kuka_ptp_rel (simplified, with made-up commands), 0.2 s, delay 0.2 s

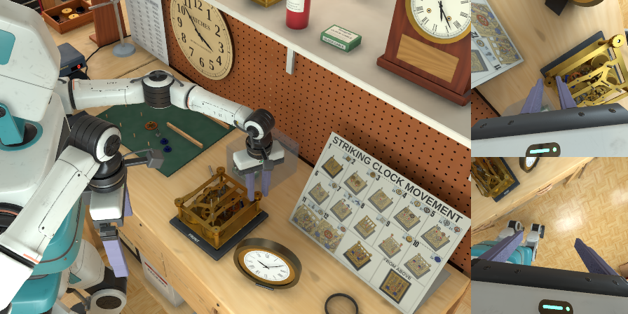R joints 158 55 -114 109 -43 110 -125, 301 -265 411, 0 0 -100, 0 -100 0, 128. L joints 88 7 -89 45 -92 89 145, 608 89 105, 0 0 -100, -96 -28 0, 32. Torso joints 352. Base. Camera 465 -866 1199, 6 71 -70, 100 -10 -1

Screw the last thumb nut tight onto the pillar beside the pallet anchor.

L: PTP_REL {A1 0.01, A2 0.08, A3 0.01, A4 0.23, A5 0.01, A6 0.02, A7 1.60}
L: GRIP(14.8)
